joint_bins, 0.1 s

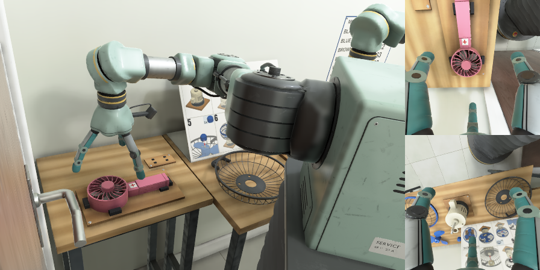R joints 101 13 -91 98 -115 109 140, 453 9 251, 0 0 -100, 0 100 0, 142, tips 0 -82 147, 71 41 147, -71 41 147. L joints 78 11 90 125 56 123 72, 213 534 143, 0 1 -100, -33 -94 -1, 142, tips 0 84 146, 72 -41 146, -74 -42 146. Torso joints 391. Base. Camera -375 237 608, 85 13 -50, 21 -97 10

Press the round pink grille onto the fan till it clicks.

128 128 128 128 128 128 128 255 128 128 128 128 128 128 128 128 128 133 127 125 133 123 126 125 255 128 128 128 128 128 128 129 128 128 128 128 128 128
